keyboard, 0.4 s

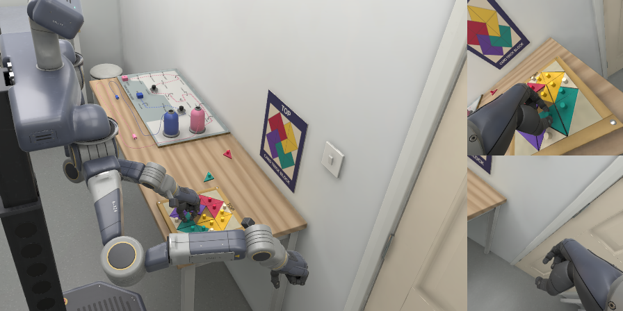R 210 951 768, 0 100 0, 90 0 45, 18, tips 15 24 125, 15 70 126, 7 43 74, -10 40 66, -22 39 60. L -73 1063 1103, 1 100 0, -88 0 -47, 1, tips 15 -35 124, 16 -58 125, 6 -44 66, -10 -41 60, -21 -40 54. Base. Camera 1094, 4 58 81, 100 -8 0

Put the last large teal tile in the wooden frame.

R> x1 L> a1 f2 x1 thumb 0 3 1 index 0 -3 1 little 0 0 -1
